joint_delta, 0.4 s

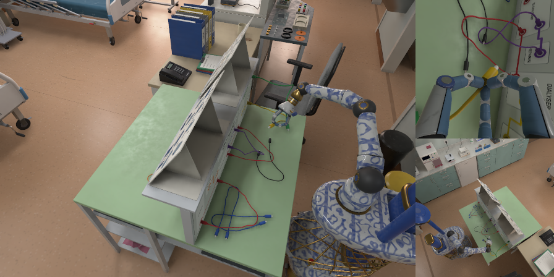R joints -95 -64 -117 72 -10 71 -31, 502 -323 113, 41 56 -72, 91 -23 34, 6, tips 0 -10 133, 11 7 130, -9 6 133. Torso joints 464. Base. Camera 524 792 1185, 21 -62 -75, -95 -32 0

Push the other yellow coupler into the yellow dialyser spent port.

R532549485607532281644494t500503498i500500500m506495496 B500500500
